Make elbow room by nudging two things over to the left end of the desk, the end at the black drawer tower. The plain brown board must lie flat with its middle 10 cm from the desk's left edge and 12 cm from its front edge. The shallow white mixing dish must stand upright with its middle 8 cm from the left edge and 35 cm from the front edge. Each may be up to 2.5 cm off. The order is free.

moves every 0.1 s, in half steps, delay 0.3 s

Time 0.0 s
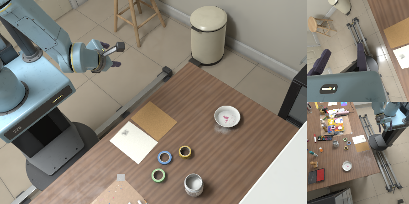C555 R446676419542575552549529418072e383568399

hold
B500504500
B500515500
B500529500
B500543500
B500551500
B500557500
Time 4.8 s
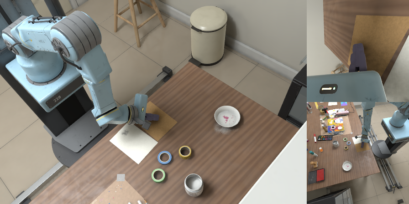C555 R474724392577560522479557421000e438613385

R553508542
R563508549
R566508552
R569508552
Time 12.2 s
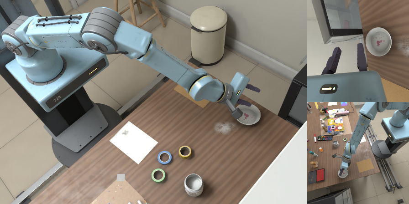C555 R551699386582557498449571451057e447614399

R486484499e484482493
R496494498e495494497
Re499500498
hold
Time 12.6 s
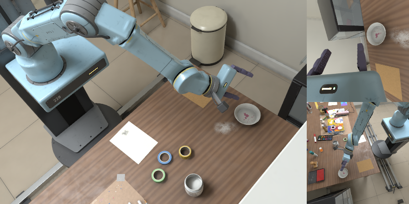C555 R542689385582557498449571451072e442605398

hold
hold
hold
hold
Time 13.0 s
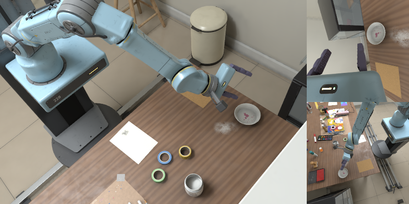C555 R542689385582558499449571451072e442605398

hold
hold
hold
hold
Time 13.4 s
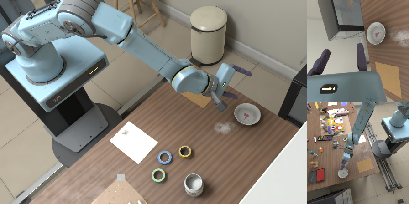C555 R542689385582558499449571451072e442605398

hold
hold
hold
hold
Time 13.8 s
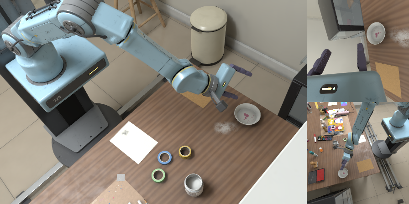C555 R542689385582558499449571451072e442605398

done
